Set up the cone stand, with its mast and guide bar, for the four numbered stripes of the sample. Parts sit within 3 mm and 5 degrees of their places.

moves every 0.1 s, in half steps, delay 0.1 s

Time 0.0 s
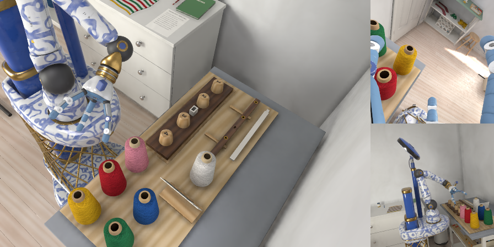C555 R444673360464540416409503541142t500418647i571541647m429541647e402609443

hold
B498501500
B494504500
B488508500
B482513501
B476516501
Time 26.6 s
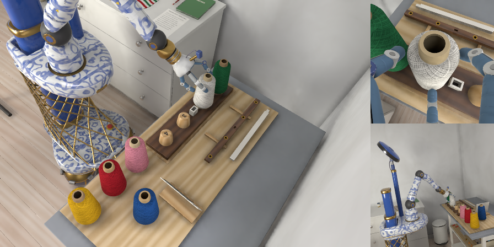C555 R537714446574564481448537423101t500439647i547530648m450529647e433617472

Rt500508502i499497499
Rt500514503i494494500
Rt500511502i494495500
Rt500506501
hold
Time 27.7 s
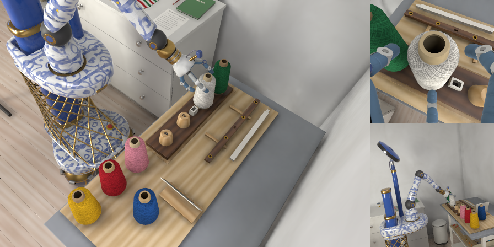C555 R536713446574564481448537423104t500439647i552530646m449530647e432617472

R446440459503514506500t500501500i502501500m498501500
R434454439505520507500
R429470427506524508500
R428482421508526510500
R428486418508526510500
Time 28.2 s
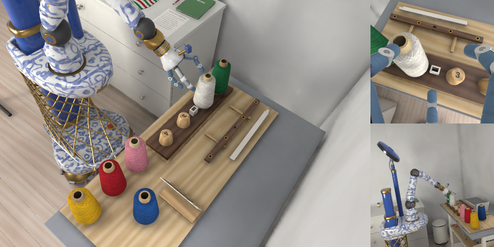C555 R522700434568568473436537432103t500440647i551529647m449529647e418610475

R428488418506526511500
R427488417505526510500
R427488417503528508500
R427490417502528507500
R428490418497526506500
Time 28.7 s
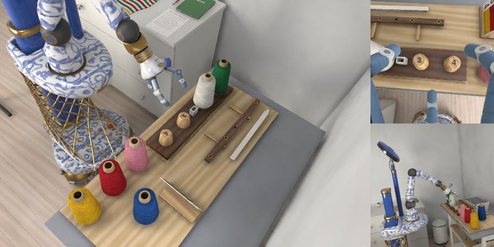C555 R502697413555575463420535452103t500440647i552530647m448529647e410608475

R428488418494526503500
R428488418493528499500
R430490420491526498500
R428490418491526498500
R428488418491526495500
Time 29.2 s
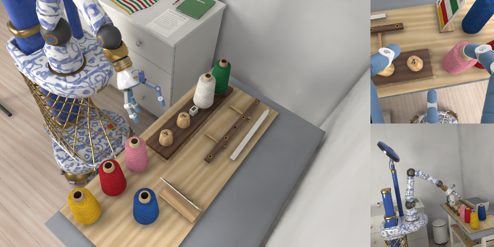C555 R483694392544574449410533471103t500440647i552530646m448529647e406607474

R427490420491526495500
R428490418491528495500e505502488
R430490420493528496500e509504484
R433490422496524496500e513504482
R448492439497520497500e515504484
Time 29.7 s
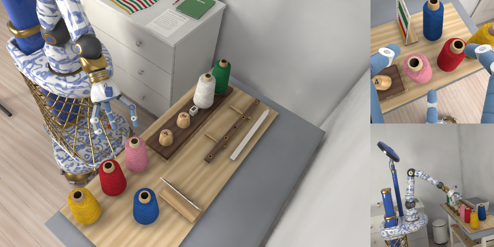C555 R464691371533568434407536491103t500440647i552530646m448529647e406608472

R464494456499514499500e512504487
R481496477e507502493
R492498490499502501500e504502498
R499500499e503500500
hold
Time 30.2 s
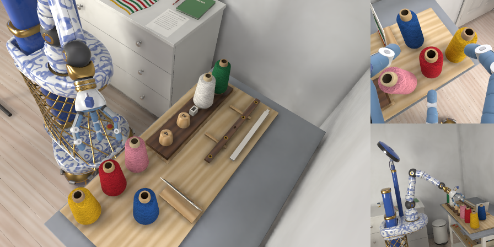C555 R455689361527567430407537500103t500440647i552530646m448529647e408608469

hold
R505520494501500499500
R511546488500500497500
R512572481
R512586478
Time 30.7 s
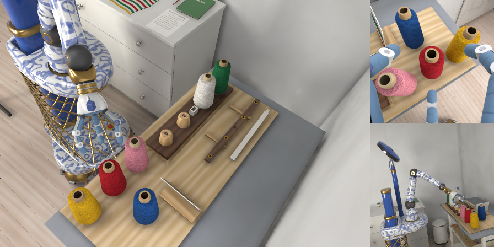C555 R456692360527567430407538500103t500440647i552530646m448529647e411609466

R510588477501500499500
R509586478
R508572483
R506556487
R501530493
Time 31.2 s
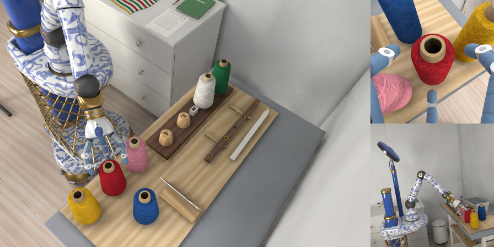C555 R459716354527566430408538500103t500440647i552530646m448529647e423617452

R500510500
hold
hold
hold
hold
Rt500516500i486492500m506497500
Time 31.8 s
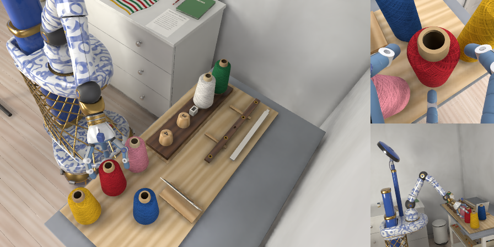C555 R459720353527566430408538500103t500440647i552530646m448529647e425619450

hold
hold
hold
Rt500504499i493497500
Rt500507498i491495499
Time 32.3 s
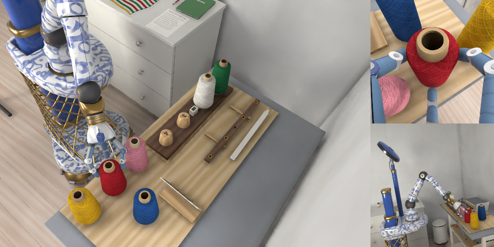C555 R459720353527566430408538500081t500455647i540523647m454527647e425619450

Rt500510498i489494499
Rt500511498i489492499
Ri488490498
Rt500511499i488488498
hold
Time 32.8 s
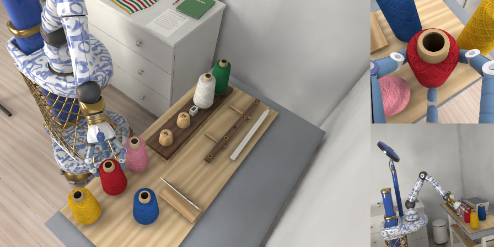C555 R459719353527566430408538500078t500456646i537524647m454527647e425619450

hold
R499480499
R500456500
R501424501
R504402504
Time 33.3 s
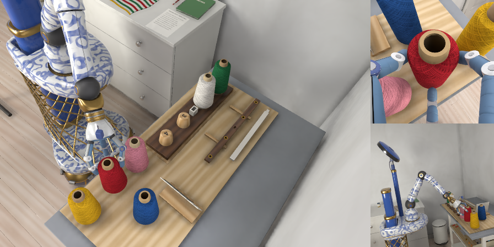C555 R459714353527567431408538500077t500457647i535525647m454527647e423617452

R506390508500498500500
R509390514500494500500
R515392519500492500500
R522396526499492499500
R534404537499488499500
